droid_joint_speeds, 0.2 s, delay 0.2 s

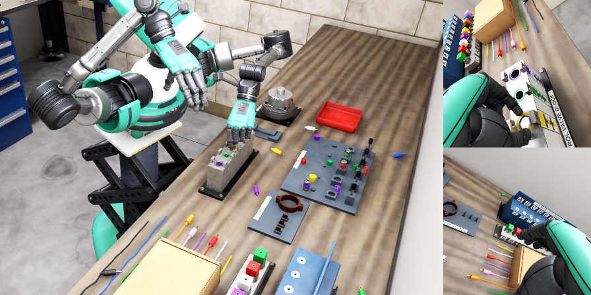R joints 153 58 -80 99 -80 109 -138, 430 -253 1239, 0 0 -100, 100 0 0, 96, tips 15 -12 123, 21 106 124, 4 106 125, -13 107 122, -28 104 102. L joints 127 39 -92 115 105 -58 10, 435 -32 989, 0 1 -100, -37 93 1, 10, tips 15 -29 124, 16 -64 126, 7 -45 62, -10 -42 56, -22 -42 51. Torso joints 152. Base. Camera 1051 -952 1744, -48 67 -57, 78 62 7

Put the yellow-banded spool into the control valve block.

[0.00, 0.00, 0.00, 0.00, 0.00, 0.00, 0.00, 0.00, 0.000, 0.000, 0.000, 0.000, 0.000, 0.000, 0.000, 0.000, 0.000, 0.000, 0.000, 0.000, 0.000, 0.000, 0.000, 0.00, 0.00, 0.00, 0.00, 0.00, 0.00, 0.00, 0.81, 0.000, 0.000, 0.000, -0.002, -0.013, 0.000, 0.000, 0.001, 0.025, 0.003, 0.011, 0.015, -0.001, 0.004, 0.018, 0.000, 0.000, 0.000, 0.00]
